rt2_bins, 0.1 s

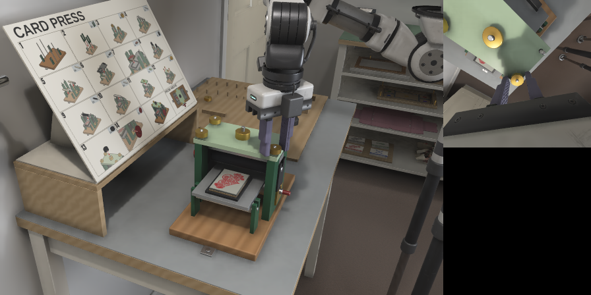R 501 425 183, 0 0 -100, -63 -78 0, 34. Base. Camera 357 1095 550, 30 -82 -48, -93 -37 4

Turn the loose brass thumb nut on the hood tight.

0 128 128 128 128 128 128 163 128 128 128
